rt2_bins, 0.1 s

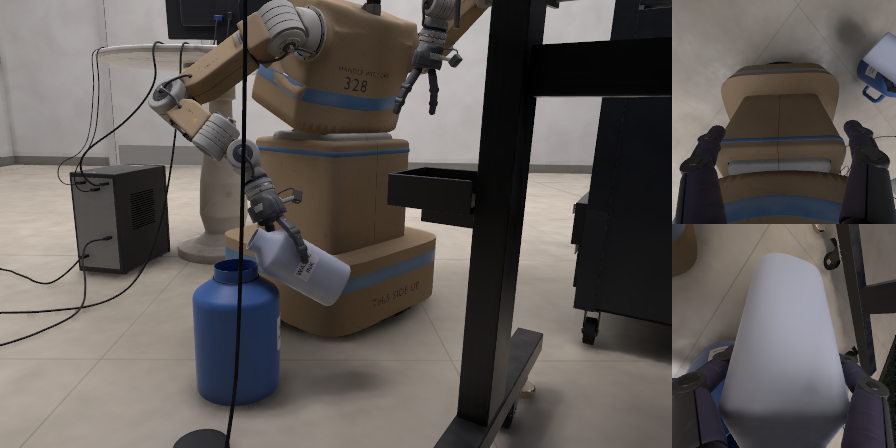R 281 -402 260, 51 10 -85, 84 -24 48, 88, tips 0 -54 146, 0 50 147. L 295 -20 567, -22 0 -97, 0 -100 0, 126, tips 0 75 146, 0 -74 147. Camera 968 -1010 547, -67 71 -22, 73 69 2

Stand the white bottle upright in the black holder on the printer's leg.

0 129 128 129 137 124 125 108 128 128 128 128 128 128 128 128 128 128 128 128 0 128 128 128 128 128 128
